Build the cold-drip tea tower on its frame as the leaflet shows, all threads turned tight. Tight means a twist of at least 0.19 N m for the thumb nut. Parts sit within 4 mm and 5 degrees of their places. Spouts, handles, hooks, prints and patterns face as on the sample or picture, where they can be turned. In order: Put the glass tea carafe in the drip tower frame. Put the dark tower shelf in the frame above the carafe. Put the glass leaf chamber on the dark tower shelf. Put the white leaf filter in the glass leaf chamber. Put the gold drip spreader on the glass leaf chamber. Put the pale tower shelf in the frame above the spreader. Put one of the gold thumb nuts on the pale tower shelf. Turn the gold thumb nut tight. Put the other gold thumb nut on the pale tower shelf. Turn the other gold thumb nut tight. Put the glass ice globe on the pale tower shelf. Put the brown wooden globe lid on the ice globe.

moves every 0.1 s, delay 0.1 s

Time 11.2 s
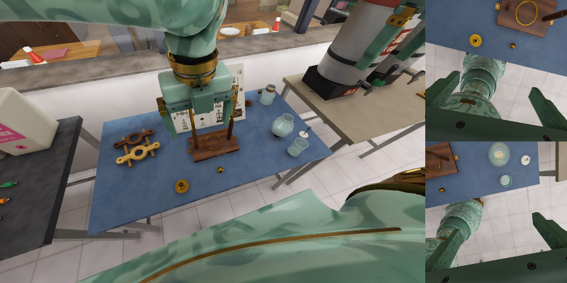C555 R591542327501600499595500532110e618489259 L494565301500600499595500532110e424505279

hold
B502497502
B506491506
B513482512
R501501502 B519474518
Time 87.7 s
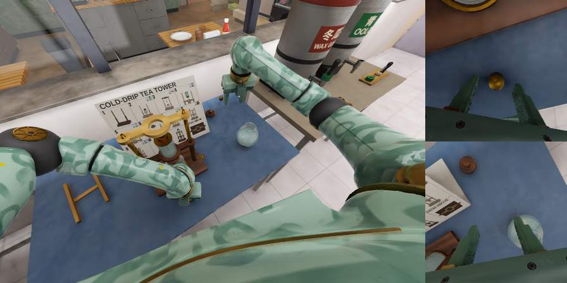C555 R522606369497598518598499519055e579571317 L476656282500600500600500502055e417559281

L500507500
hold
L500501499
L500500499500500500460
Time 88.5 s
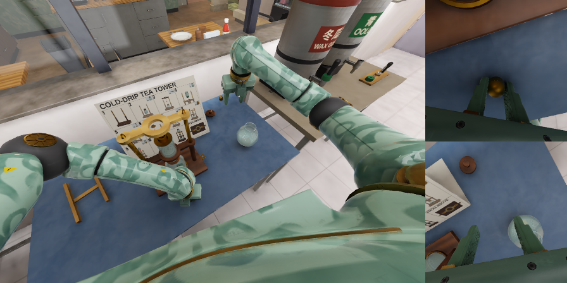C555 R522606369497598518598499519055e579571317 L476660283500600500600500502025e417562281

hold
L500493499
L500484499
L500474500500497500500
L499466502500493500500
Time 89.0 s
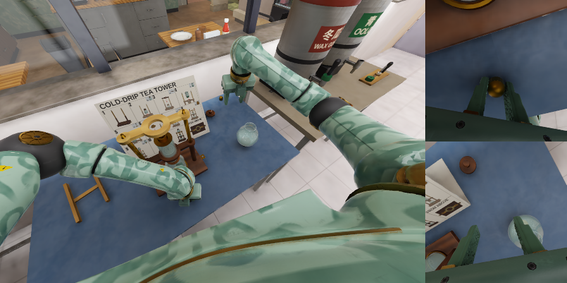C555 R522606369497598518598499519055e579571317 L476657282500600500600500502025e417559281

L495456503500490500500
L491450503500487500500
L488447504500485500500
L486447504500484500500
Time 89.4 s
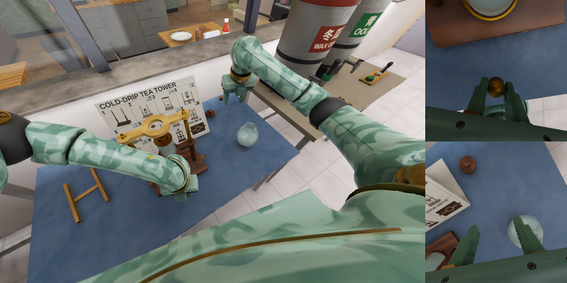C555 R522606369497598518598499519055e579571317 L474639283501600501599499516025e412546282

L485447505500483501500
L484448506499481500500
L484448506499481500500
L484449507500481500500
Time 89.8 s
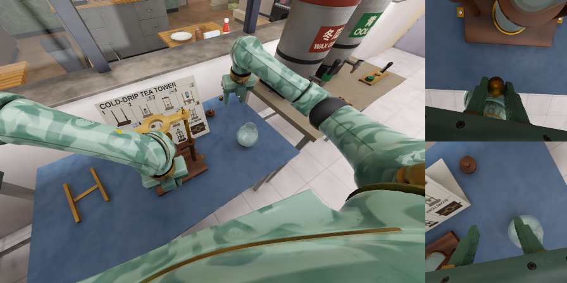C555 R522606369497598518598500519055e579571317 L468617286500600501592500540025e404527278

L484449508500481500500
L484449509499481500500
L483450510499481500500e489466475
L482450512500482500500e490471475
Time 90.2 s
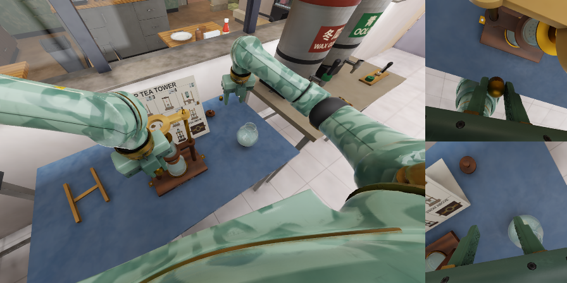C555 R522606369497598518598499519055e579571317 L461596289500600500577499563025e398510268

L479452516500483501500e491475476
L476457519500484501500
L473468522500486500500
L471480523500489500500
